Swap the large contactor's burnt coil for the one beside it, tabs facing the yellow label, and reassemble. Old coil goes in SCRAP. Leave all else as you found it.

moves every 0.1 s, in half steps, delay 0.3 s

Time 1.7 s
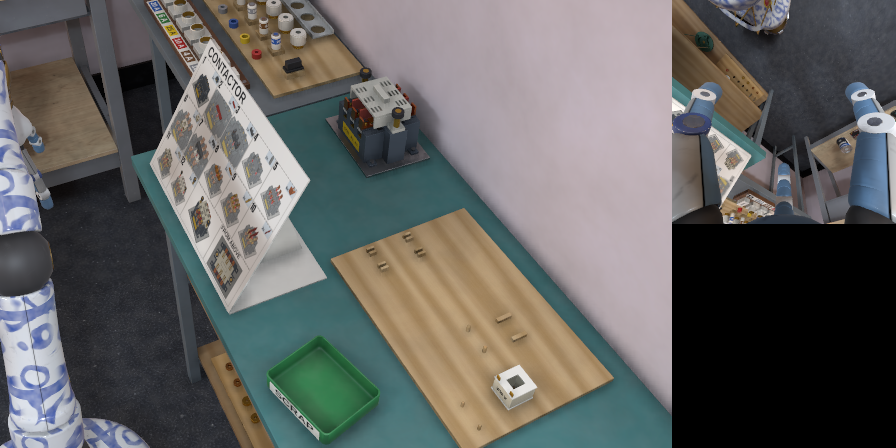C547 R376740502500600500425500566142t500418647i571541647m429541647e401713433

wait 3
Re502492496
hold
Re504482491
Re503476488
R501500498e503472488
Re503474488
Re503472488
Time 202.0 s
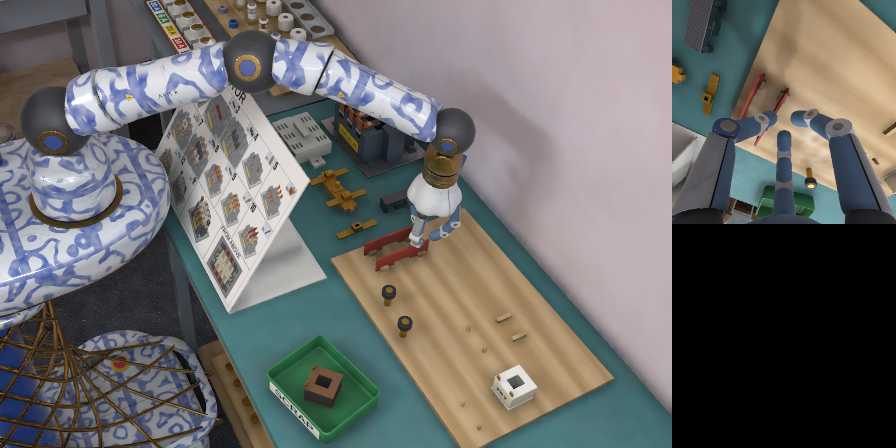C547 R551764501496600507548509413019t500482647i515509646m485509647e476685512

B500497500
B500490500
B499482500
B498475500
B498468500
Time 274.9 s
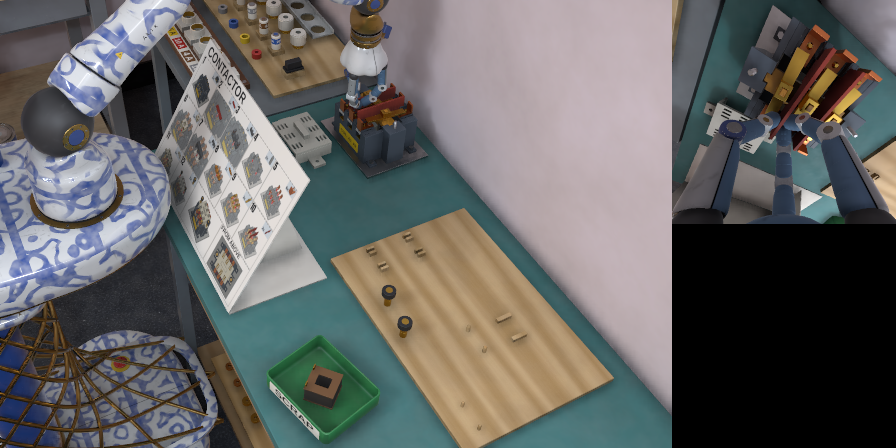C547 R523757585499600505551505414004t500486648i507504646m492504646e451669556

Rt500497499i506503501
Rt500499500
Rt500501500m499501501
hold
hold
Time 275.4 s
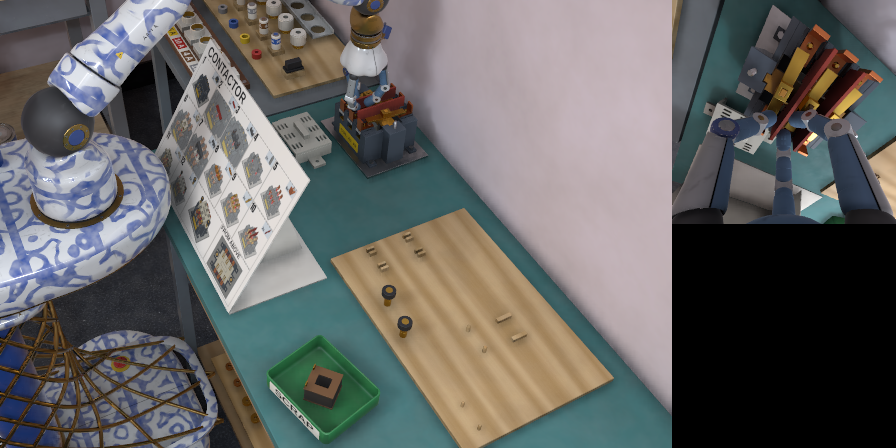C547 R523757585499600505551505414018t500482647i514508646m485508646e451669556

R500494500
R498488499
R494472498500506500500
R490456498500516500500
R475456498499540502500
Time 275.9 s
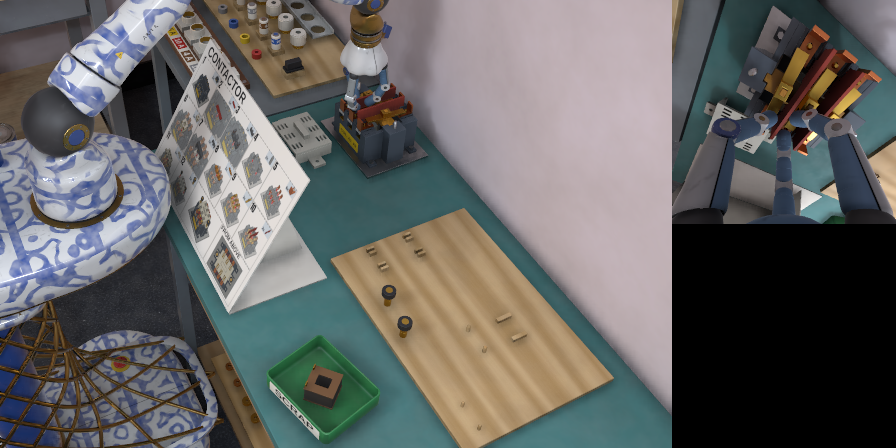C547 R523756585499600505551505414017t500483647i514508646m485508647e451669556

R458470497499566502500
R446484495497580503500
R442494493497584503500
R445500492497586503500
R445502492497586503500
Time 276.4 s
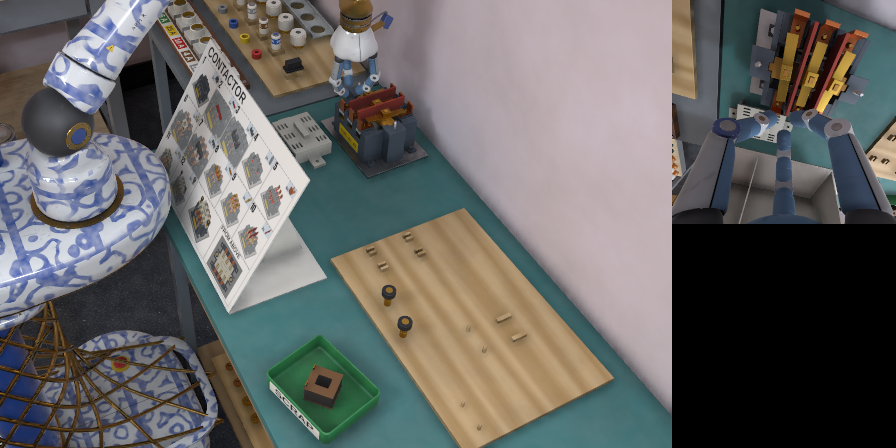C547 R515747584500600504510504401017t500483647i514508646m485508647e441660557

R444506494497586501500
R444508494496586500500
R446520495497580501500
R452532495497572501500
R469550496497550501500
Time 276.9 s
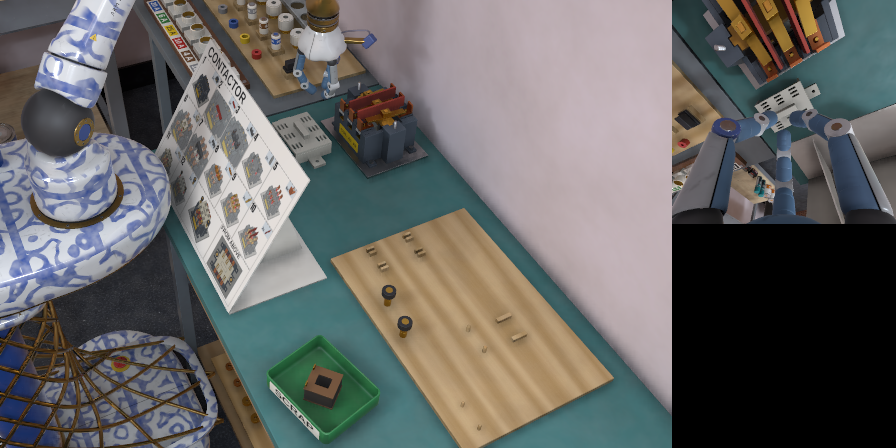C547 R500749582500600501436501423017t500483647i514508646m485508647e427655561

R486564498497522501500
R498564499500506500500e511530526
R501552498e511526520
R501532498e509514510
R500514500e506506502
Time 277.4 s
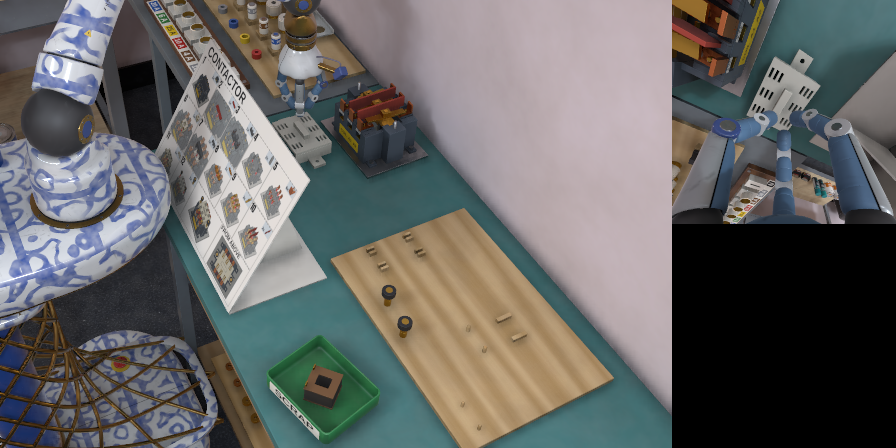C547 R493762581500600500412500452017t500483647i514508646m485508647e424659567

R500502500
hold
hold
hold
R497506501500498500500t500497500i504503500m497502500
R496512500t500492500i507505500m493504500
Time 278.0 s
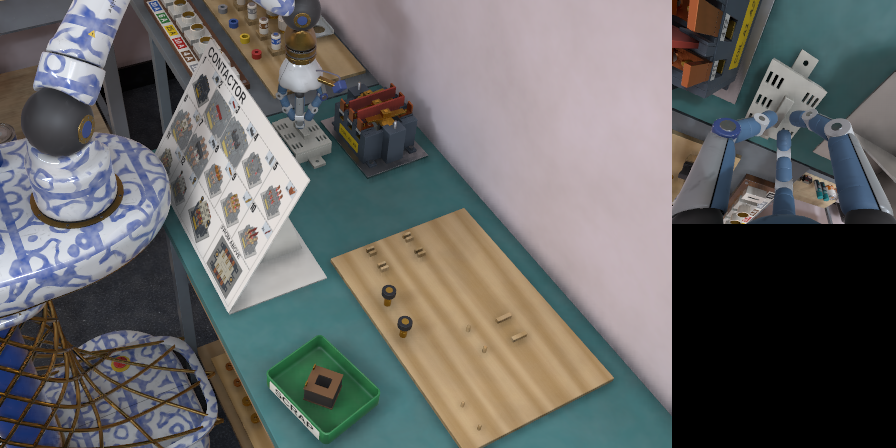C547 R493767581500600500412500452017t500483647i514508646m485508647e425661568

R496514500500498500500t500493500
R498514499
R500514500
R500516500
R500516500
R500514500
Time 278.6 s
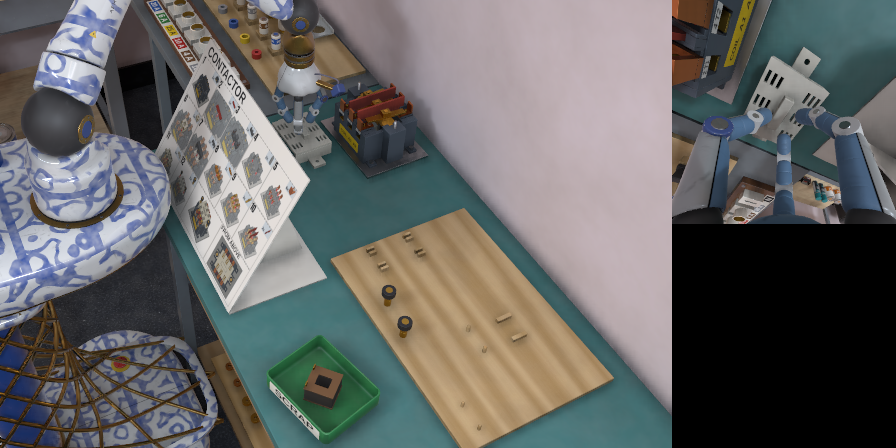C547 R492770581500600500413500451033t500475647i521512646m479512647e426662569

R500508500
hold
hold
Rt500503500i498499500m503498500
R500500500t500505500i496497500m505497500
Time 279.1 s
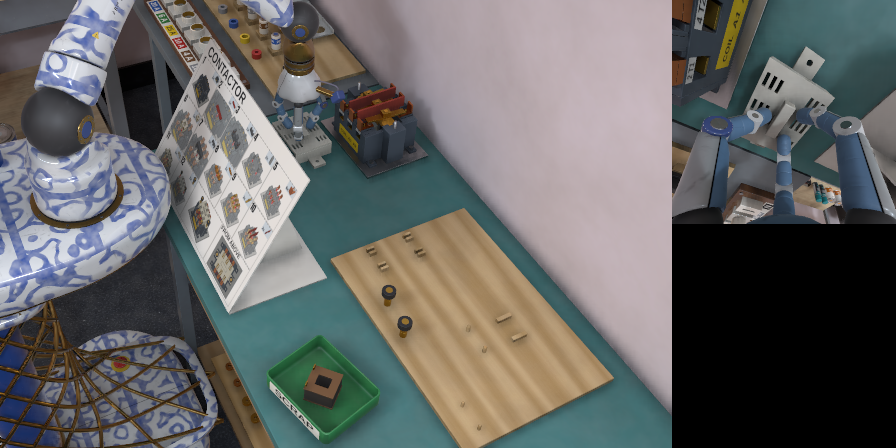C547 R492773581500600500413500451033t500475647i521513646m479512647e427664570

Rt500505500m505497500
Rt500505500i496497500m505497499
Rt500505500i496498500m505497499
Rt500499500i496498500m505497500
Rt500499500i496497500m500500499
Ri496497500m499500500
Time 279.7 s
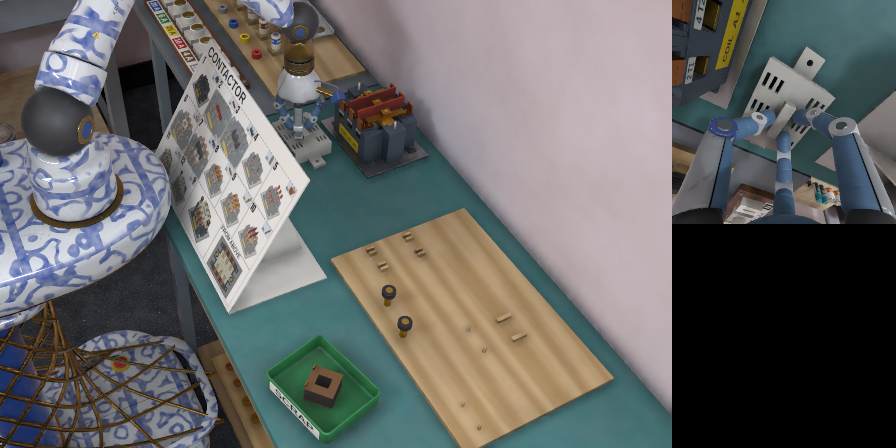C547 R492773581500600500413500451022t500481647i517510647m484509647e427664570

Ri495497500
Ri495497499m499500500
Ri494496499
Ri494496499
Ri495496499
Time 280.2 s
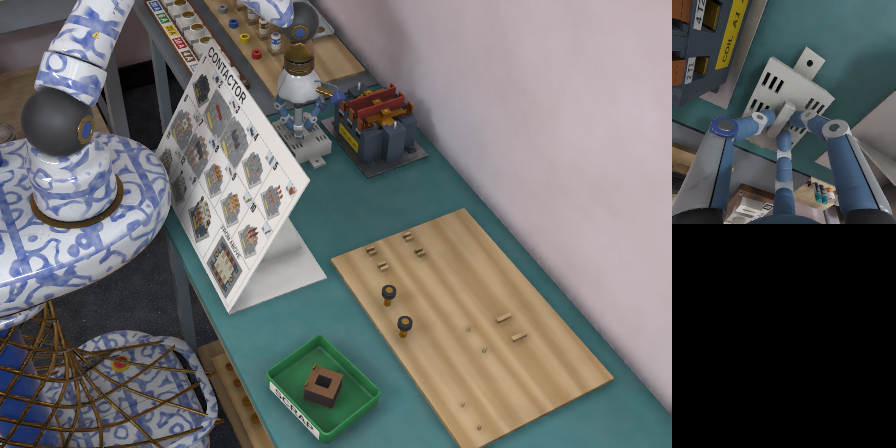C547 R492773581500600500413500451018t500480647i512508647m485509647e427664570

Rt500501499i494495499
Rt500508497i492494495m507496497
Rt500515494i486490489m515492492
Rt500519491i481487484m519489488
Rt500518491i485486486m513491491
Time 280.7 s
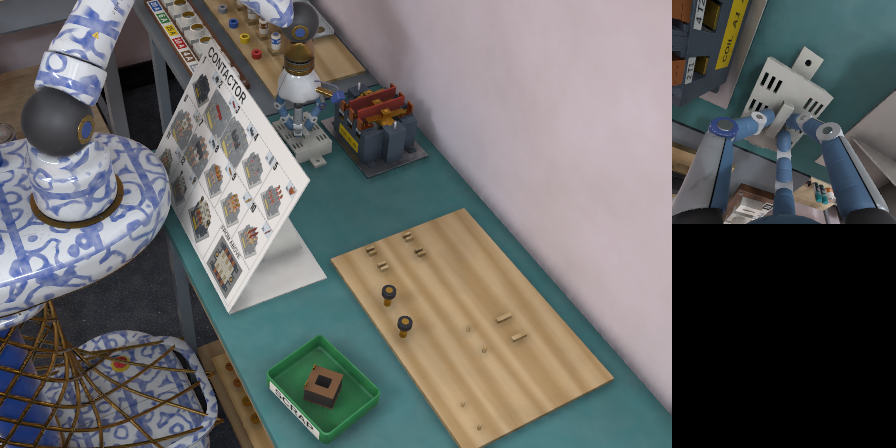C547 R492773581500600500413500451016t500479647i507506648m485509646e427664570

R500496500t500518491i485485487m512491492
R499486497502500496500m511491493
R497472497505500493500i486485488
R496450498m514491491
R497432501
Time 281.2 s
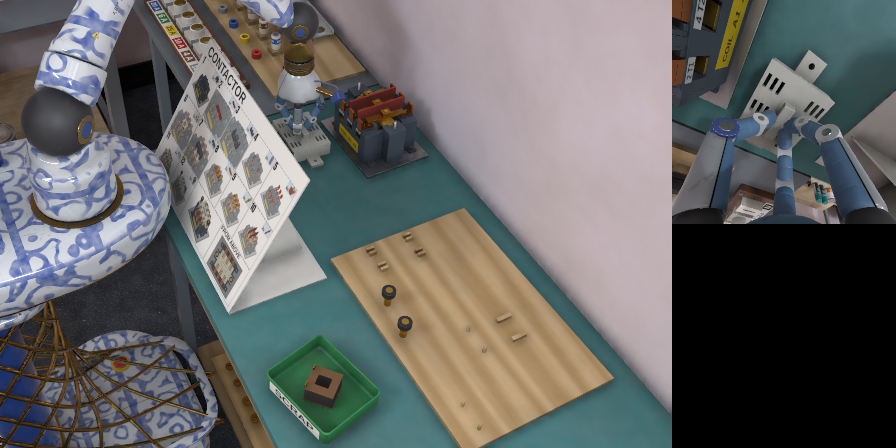C547 R492773581500600500413500451007t500481647i503506645m492506643e426663569

R500424500500500500500i487484488
R500424500
R500424500
R504426502
R516434502
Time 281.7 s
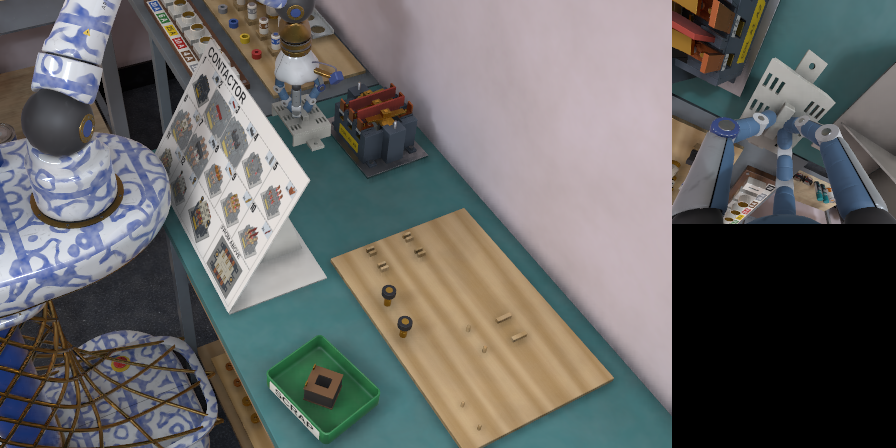C547 R492757581503600503413504451007t500481647i504506646m492506643e420654564

R535446504
R567462506i487483488
R594478509
R612490512
R616500514
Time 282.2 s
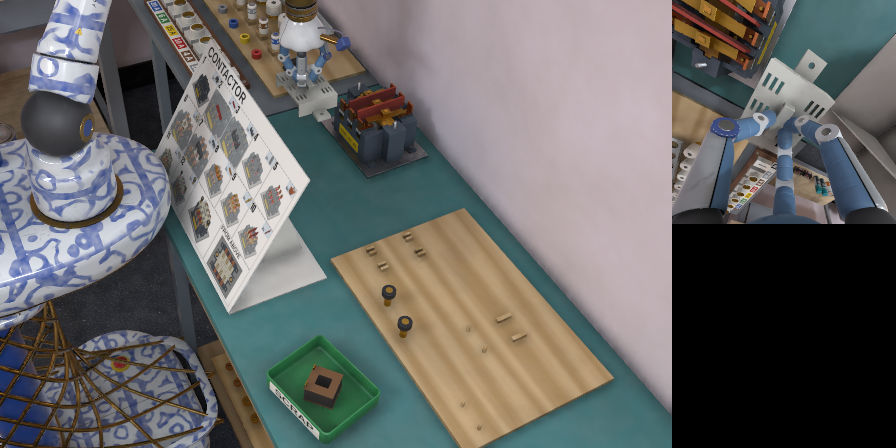C547 R497740582503600502413504451007t500481647i504506646m492506643e423653561

R606514512i488483488
R588526508
R556532506503498499500
R527534503
R507522503
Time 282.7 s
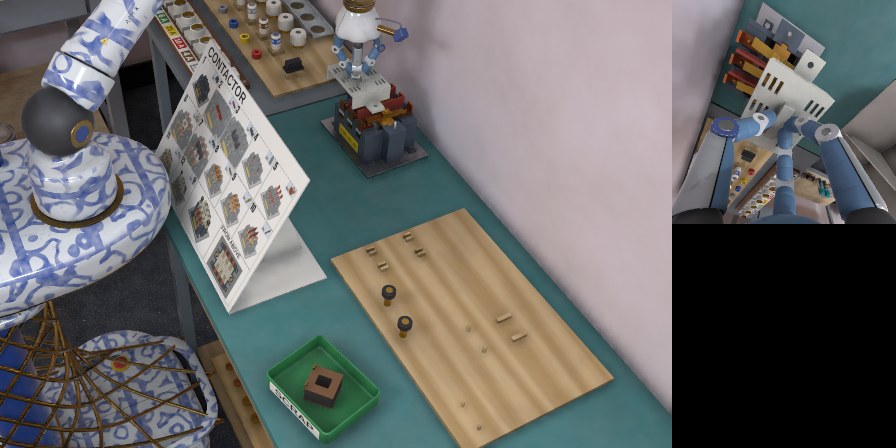C547 R525740585502600502413503451007t500481647i504505646m493506643e448671561

Ri489483489
hold
R500498500501500498500
hold
hold
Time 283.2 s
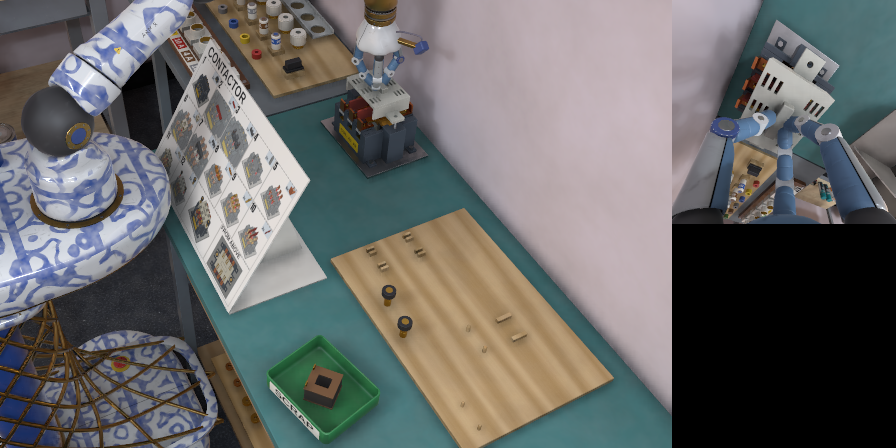C547 R531746586503600503413504450007t500481647i504505646m493506643e451675561

hold
R499500497498502499500
R499502497496502498500i490482489m512491491
hold
R500504500i482487486
R498504499
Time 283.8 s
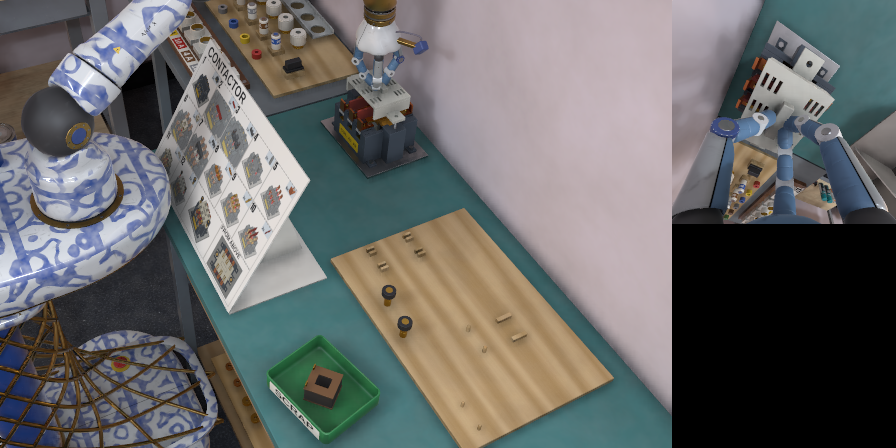C547 R531746585504600502413504451007t500481647i505505646m493506643e450675562

R498504499
R500506500
R500510500
R500510500
R500508500
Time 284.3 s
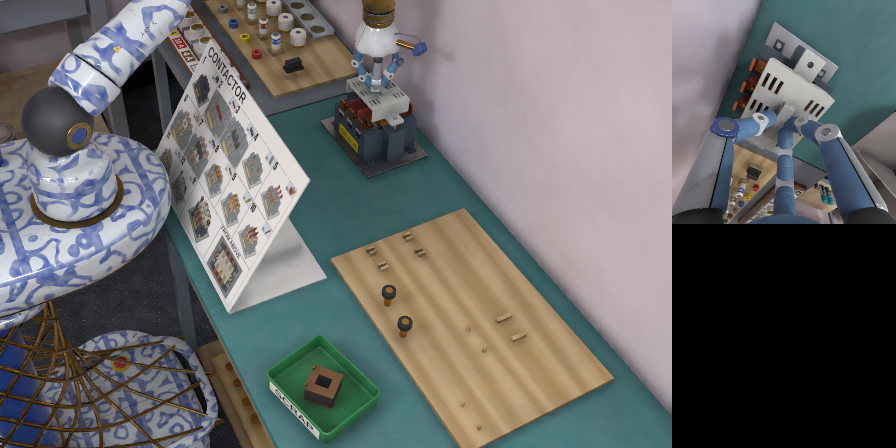C547 R530747585504600501413504451007t500481647i504506646m493506643e450676562

R500508500
R500508500
R500506500
R500506500
hold
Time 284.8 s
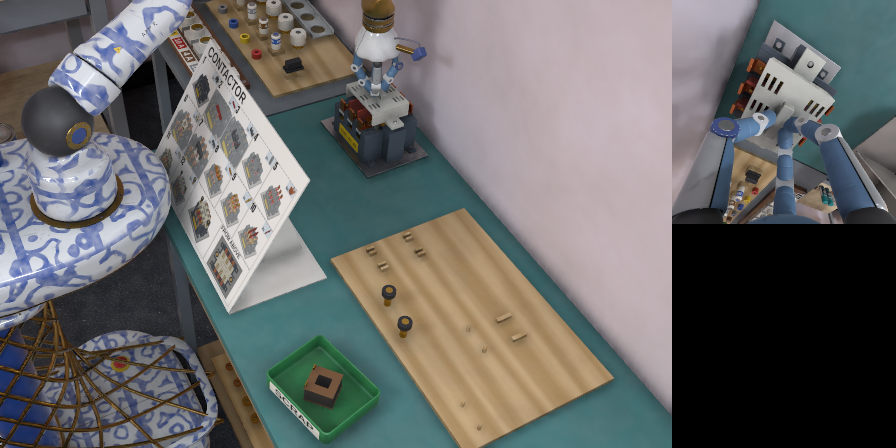C547 R531750585504600501413504451007t500481647i504506646m493506643e451677562

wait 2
Rt500509496i491493494m506495496
Rt500501500i499500500m501500500
Rt500499500i501500500m499500500
Rt500499500i501500500m499501500
Rt500498499i501500499m498501499
Rt500498499i502501499m498501499
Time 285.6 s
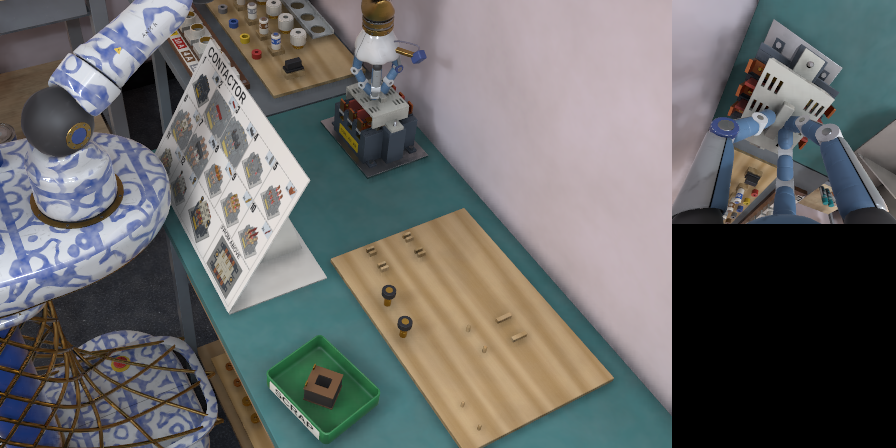C547 R531751585504600501413504451011t500479647i506507647m492507644e451677563

Rt500492499i513506499m491504501
Ri520508500m489505503
Rt500496500i514506501m489504503
Rt500501500i507502501m493503502
hold
R499498497
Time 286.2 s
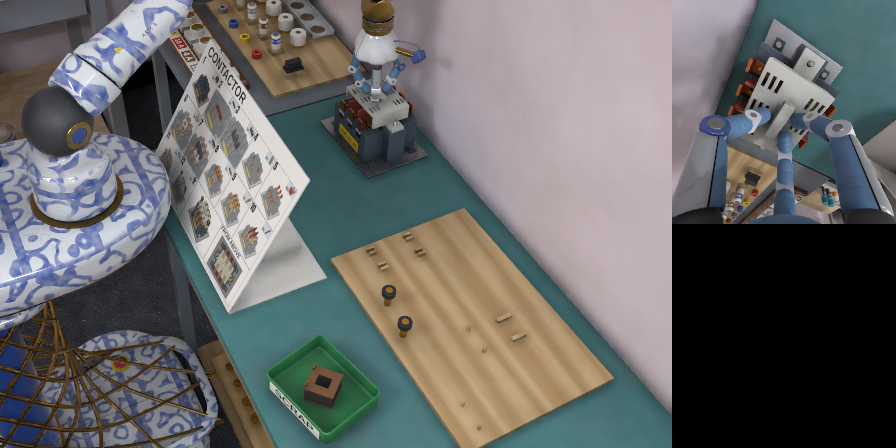C547 R531751585504600501413504451032t500471646i520513646m483511645e451677563

R499496497
R500496500
R500492500
R500484500
R501472492500494500500
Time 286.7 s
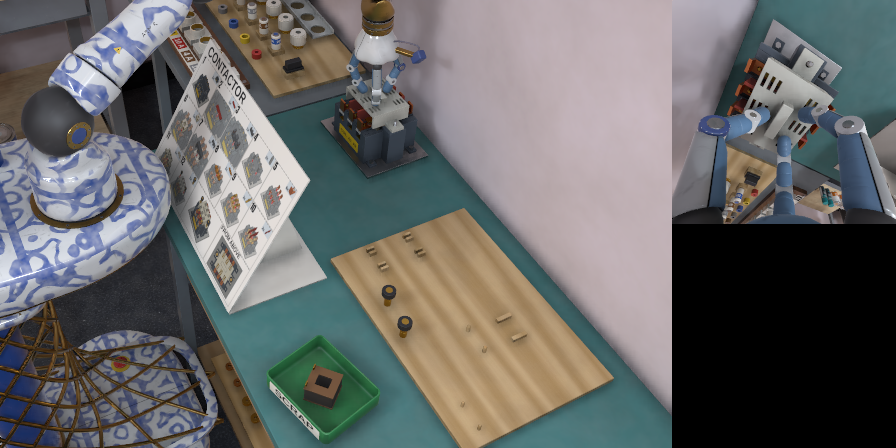C547 R530751585504600501413504451037t500473646i523513646m478513646e450677563

R501464477500484500500
R502470449498468499500
R502490416496448500500
R504508393495434502500e501464466
R504518380497426503500e509466458
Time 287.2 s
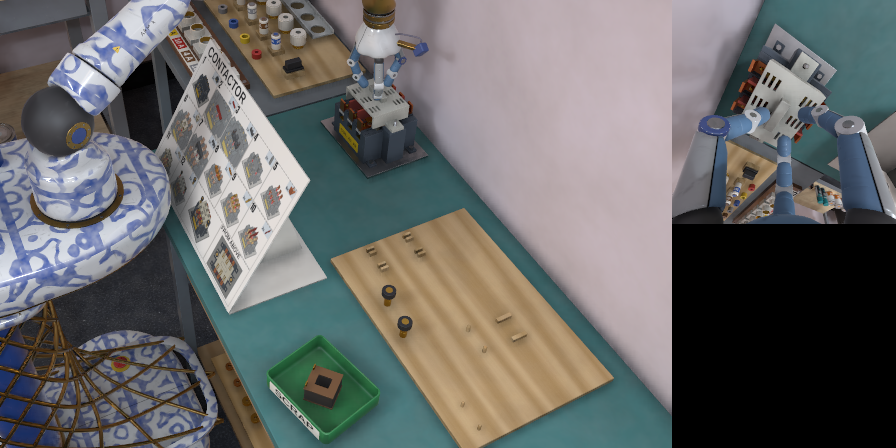C547 R531745582504600502418504444037t500473646i523513646m478513646e450672560

R504524376497422503500e515470450
R503526373495420502500e517474444
R502526375496418500500e520478441
R502524375497418501500
R503524373497420503500
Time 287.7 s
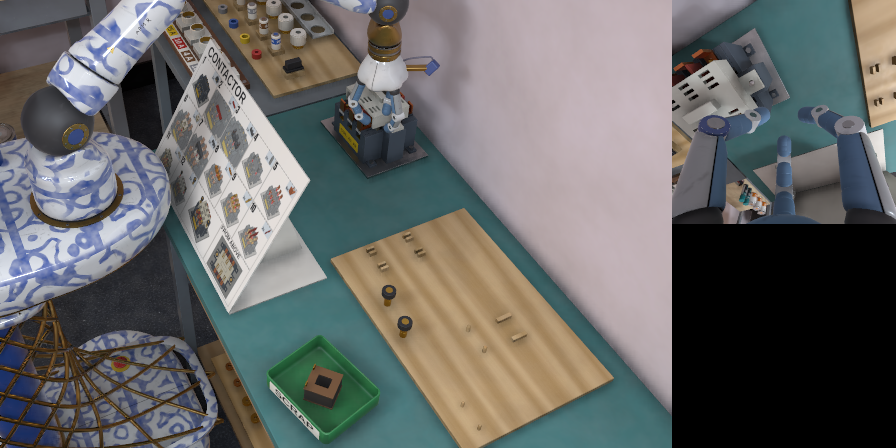C547 R532748552503600501467502405037t500473646i523513646m478513646e453663547

R505524374497420503500
R504526376497420501500
R502526375497420501500
R502526375497420503500
R504526376497418503500
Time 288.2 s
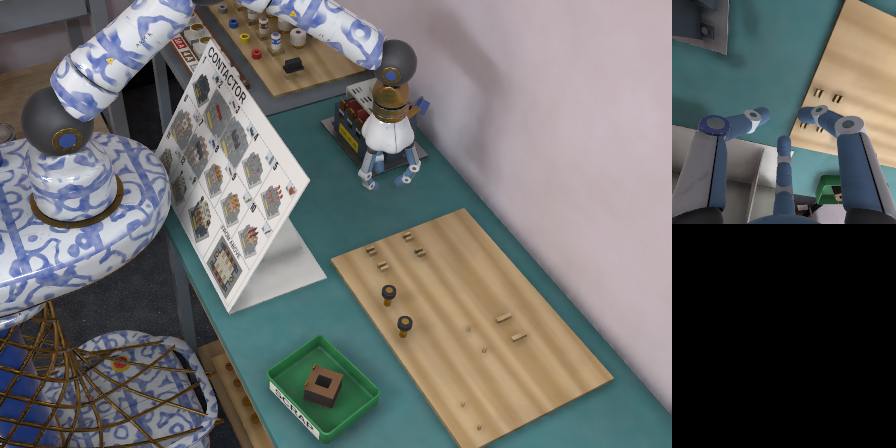C547 R533755519501600501540500408037t500473646i523513646m478513646e460660529

R504526380499422502500
R503522389499428502500
R501518409499440502500
R501512435499458502500
R500508463500476500500
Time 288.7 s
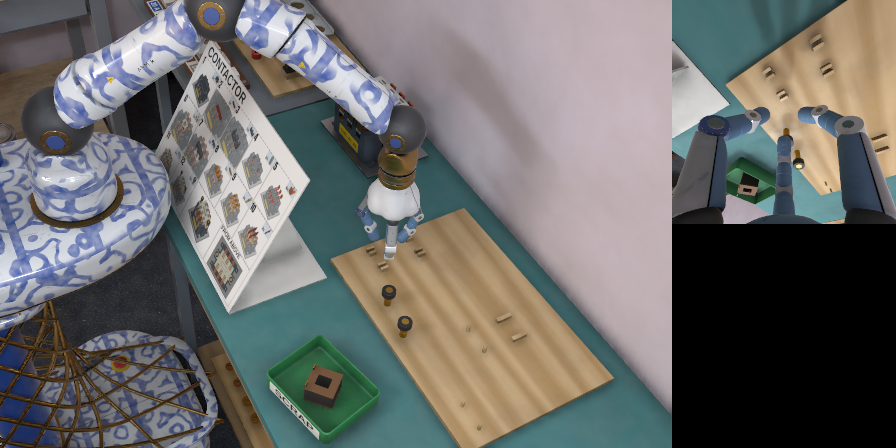C547 R535762486500600500591500458037t500473646i523513646m478513646e466664508

R502504486498490499500
hold
R499498502500500500500
hold
hold
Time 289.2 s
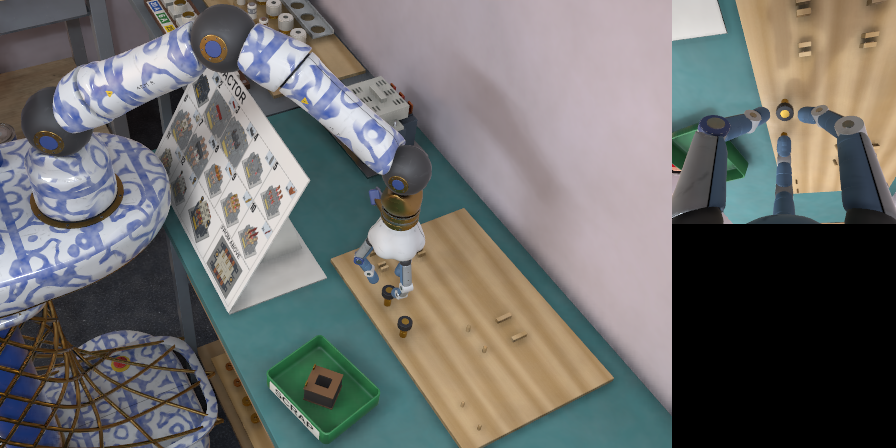C547 R535765474500600499599500485037t500473646i523513646m478513646e467667502

R502516501i499499500
R502532501t500504499i494497498m505497498
R502536501t500501500i498499500m501499500
R500526500t500502499i497498499m503498499
R500514500t500507498i492495497m508495497
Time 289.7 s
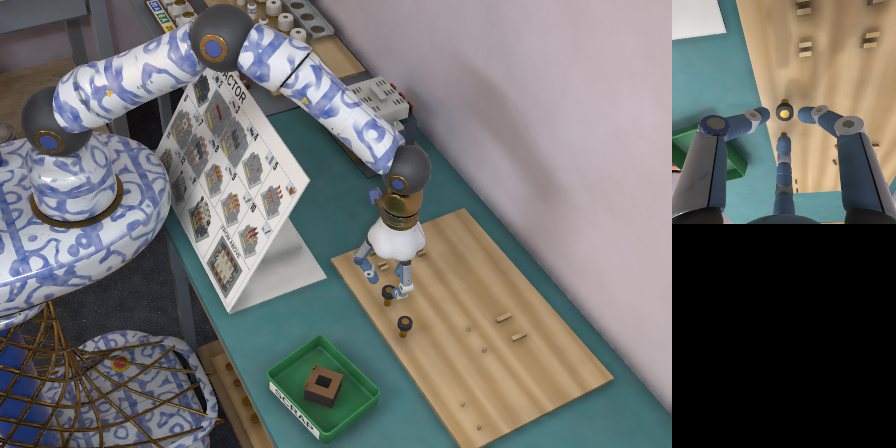C547 R535767474500600500599500485036t500473646i523513646m478513646e468668501

Rt500501500i499499500m500500501
Rt500504499i495497498m505497498
Rt500497502i506503502m495503502
Rt500494502i507504502m493504502
Rt500490501i511506502m489506502
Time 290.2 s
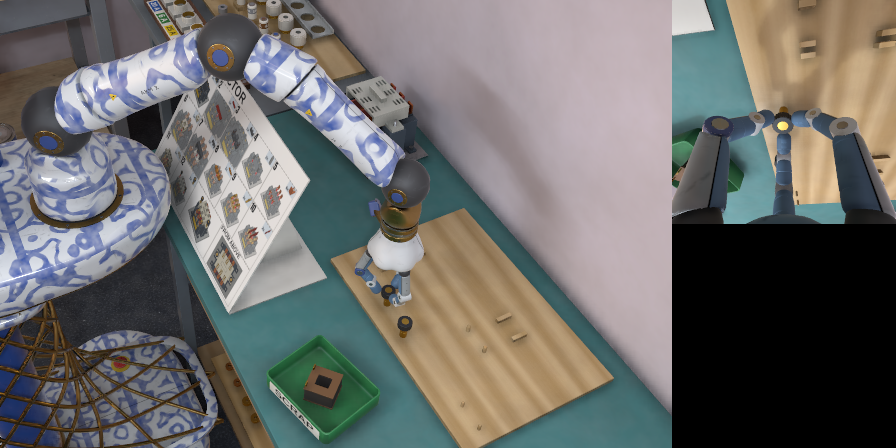C547 R535772474500600500599500485024t500478645i517509645m483510645e470670501

Rt500493500i507504501m493504501
Rt500497500
Ri501501500
hold
hold
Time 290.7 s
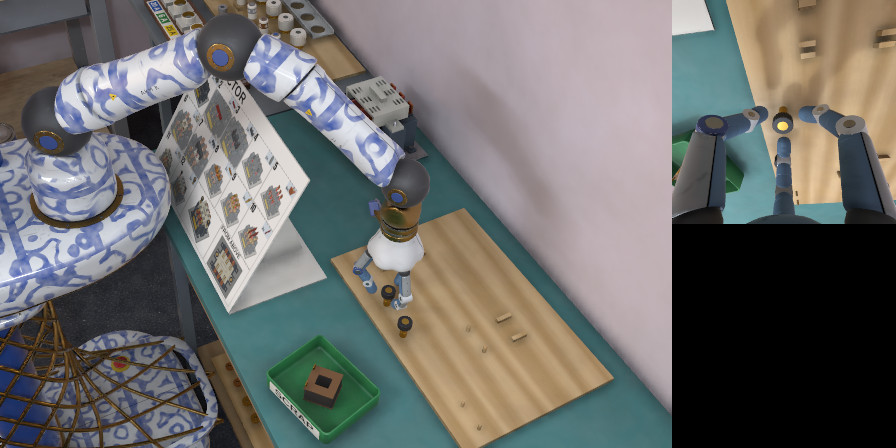C547 R535772474500600500599500485044t500469646i526515647m474515647e469670501

Rt500505500i495498500m505497500
hold
Rt500505500i495497500m505497500
Rt500505500i495497500m505497500
Rt500505500i496497500m505497500
Rt500505500i495497500m505497500
Rt500505500i495497500m505497500
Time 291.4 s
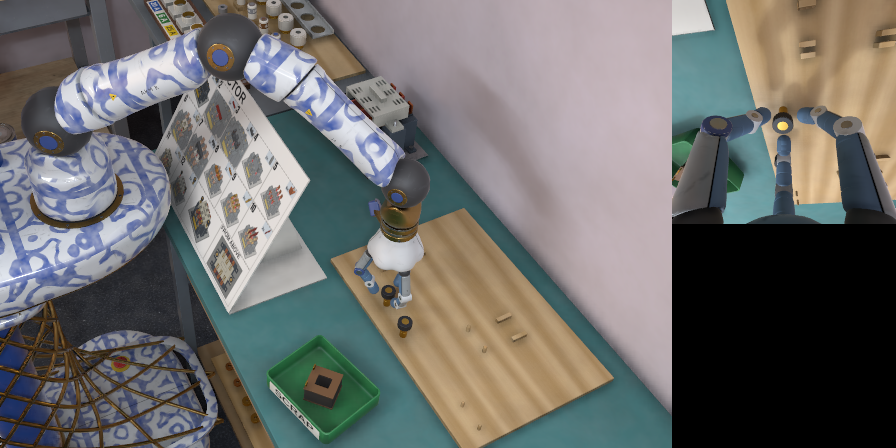C547 R535772474500600500599500485032t500476647i521512647m479512647e469670501

Rt500505500i495497500m505497500
Rt500500499i498498500m501499500
Rt500505497i493496496m507496496
Rt500510495i487493493m513492492
Rt500514494i483491490m518490490
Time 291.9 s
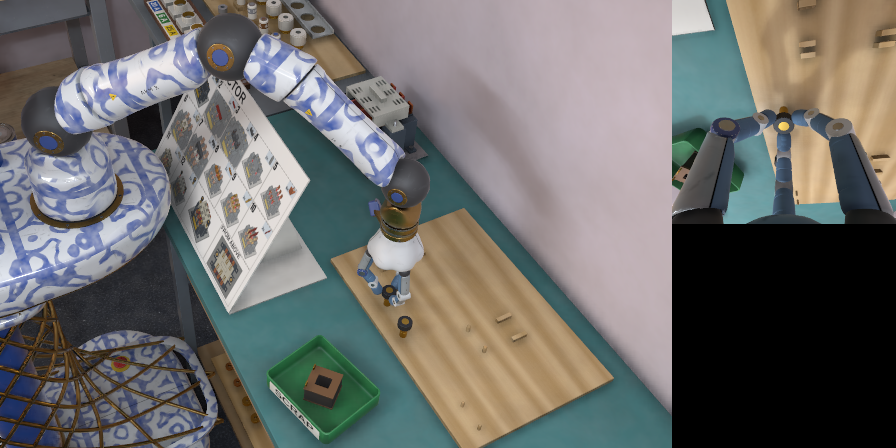C547 R535772474500600500599500485022t500481647i516509648m484509648e469670501

Ri484491491m517491491
hold
R497492501
R497480501m516490490
R496468509500492500500
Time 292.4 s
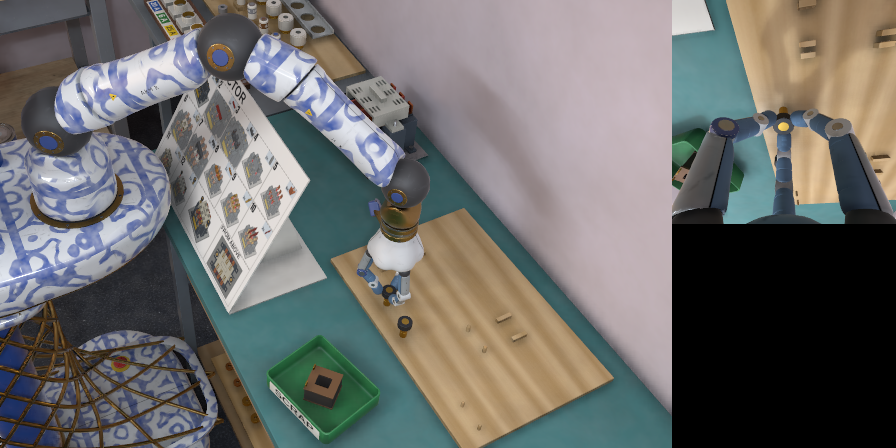C547 R535772474500600500599500485019t500482646i515509646m485509647e470670501

R492458525500480500500
R485456552500458500500
R476460579500434500500
R471468601501418503500
R472474614501408503500
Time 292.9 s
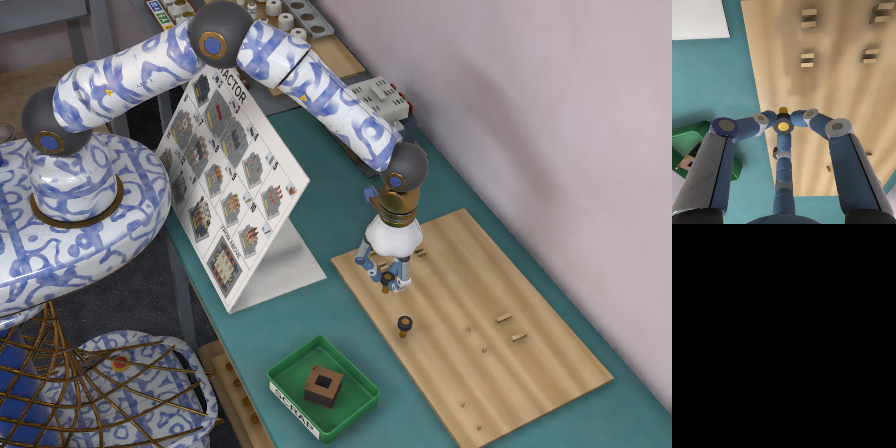C547 R533763480500600500600500501019t500482646i515508646m485509646e465663504

R474476619501404503500
R477476618500404500500
R478478619500402500500e475478533
R480478620501402503500m515489491
R484478621501402503500
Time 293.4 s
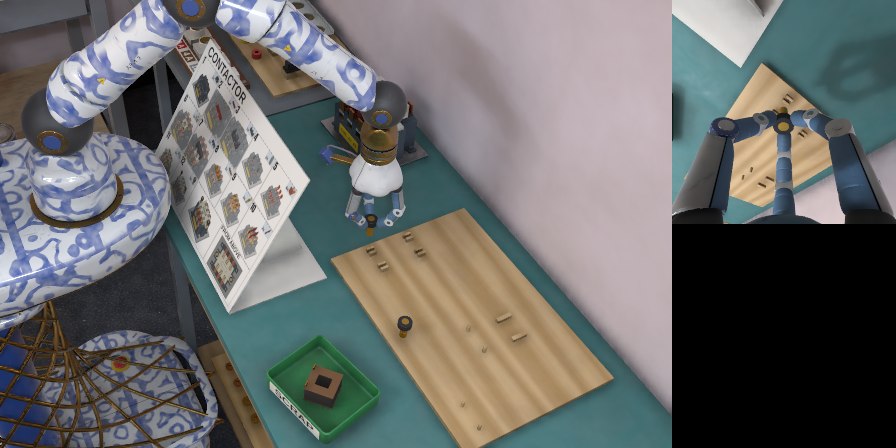C547 R526756509501600500567500575019t500482646i515508646m485509646e456652512

R488476621502402501500
R488478621499402502500
R492478622499404502500
R497478622502404501500
R497478622502402501500
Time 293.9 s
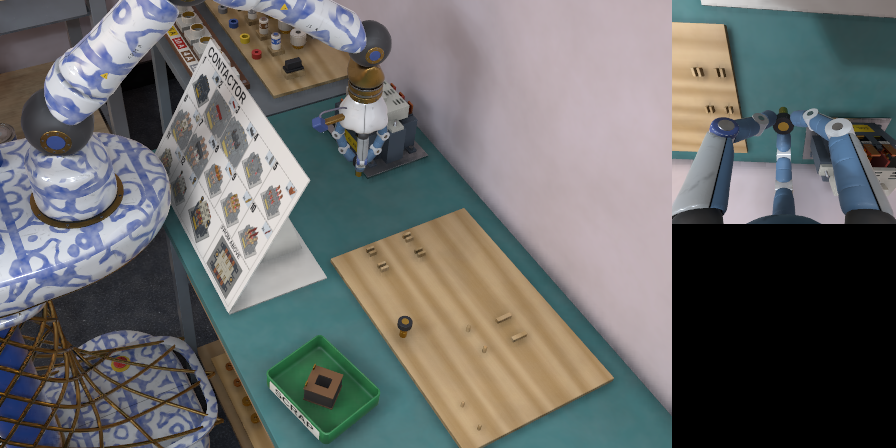C547 R521750541500600499481501598019t500482646i515508646m485508646e453650519

R499478621500402500500
R503478623500402500500
R507478622502404501500
R510480621502404501500
R510490610500412500500
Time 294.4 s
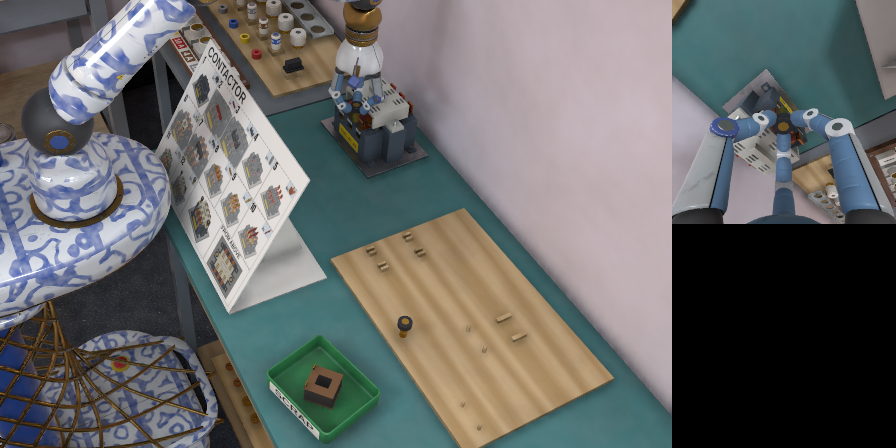C547 R521744574500600499411500546019t500482646i515508646m485508646e457658529

R509504593500426500500
R507518566501448498500
R505530535503472499500
R504526512503490499500
R501514503
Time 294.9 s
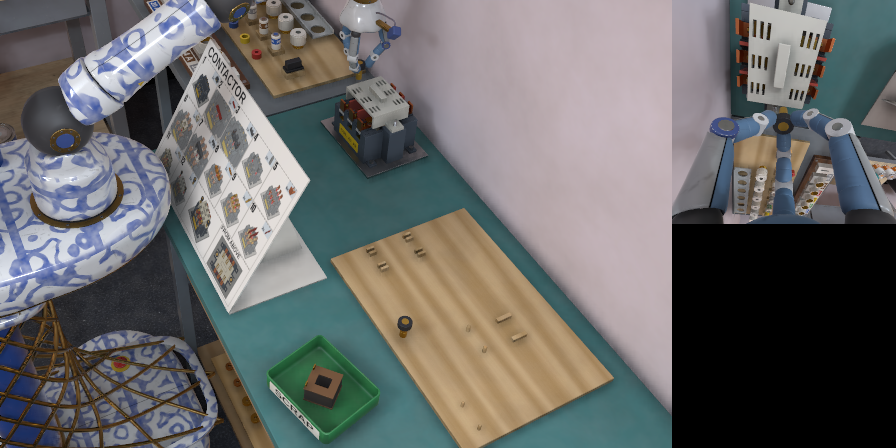C547 R523743600500600499403499476019t500482646i515508646m485508646e463676545

hold
hold
R501498498500500500500
hold
hold
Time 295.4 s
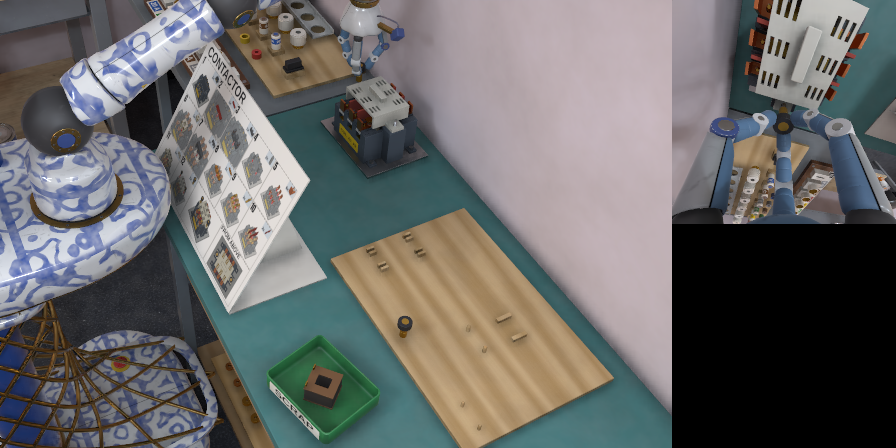C547 R523747602500600500404500471019t500482646i515508646m485508646e464678546

R501500498
R502504496
R502506496
R499506497
R498504499
R500504500
R500504500
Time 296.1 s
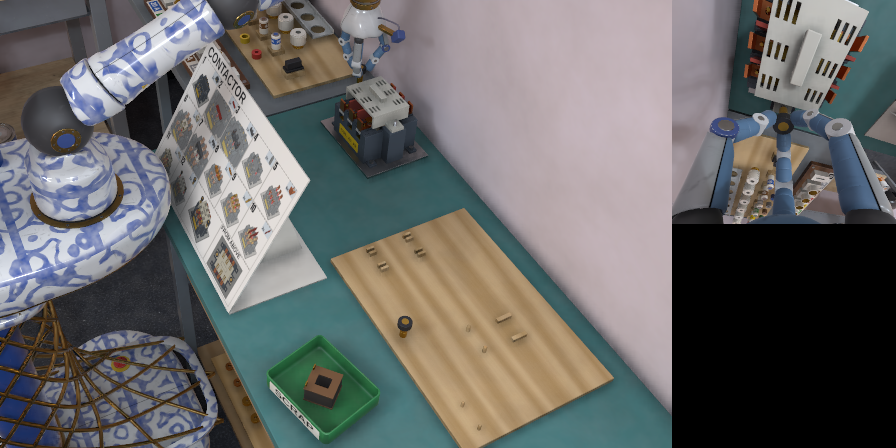C547 R523748601500600500404500471019t500482646i515508646m485508646e464678546

R500504500
R500504500
R500506500
R500506500
hold
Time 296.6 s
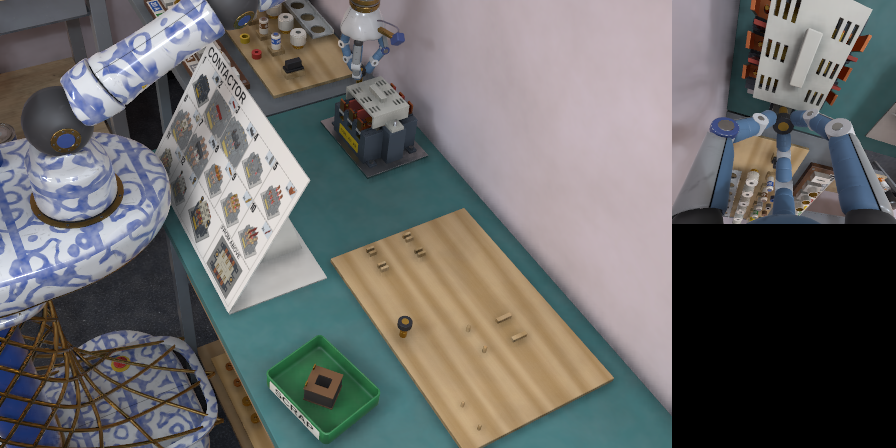C547 R523749601500600500404500471019t500481646i515508646m485508646e464678546

R500500500
hold
hold
hold
hold
hold
